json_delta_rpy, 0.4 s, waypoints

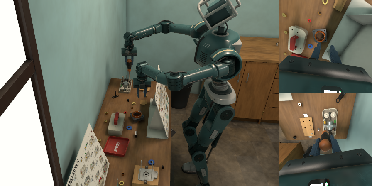R 557 -322 210, -1 -1 -100, 100 2 -1, 32. L 497 56 183, 0 -1 -100, -100 -1 0, 30. Base. Camera 654 1619 1275, -8 -82 -56, -100 8 2

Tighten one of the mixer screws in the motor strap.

{"right": {"position": {"x": 2.2, "y": 1.2, "z": 0.5}, "rotation": {"roll": 0.5, "pitch": 0.3, "yaw": 54.6}, "grip": 0.00}, "left": {"position": {"x": 0.4, "y": -0.3, "z": 0.0}}}
